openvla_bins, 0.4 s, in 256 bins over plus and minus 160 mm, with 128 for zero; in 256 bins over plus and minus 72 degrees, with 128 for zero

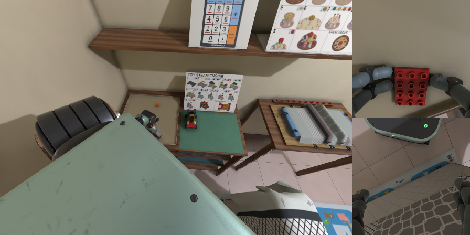R 275 777 678, 0 56 83, 48 -72 49, 126, tips 0 -75 146, 12 74 147, -12 74 147. L -168 129 974, 0 56 83, 82 47 -32, 52, tips 0 35 132, 12 -34 133, -12 -34 133. Base. Head 44 56. Camera 1685, 0 -56 -83

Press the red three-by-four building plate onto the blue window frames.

128 128 128 128 128 128 255 128 128 128 128 128 128 128 128 128 128 129 128 128 128 128 100 128 126 127 128 130 127 128 130 127 128 128 128 128 128
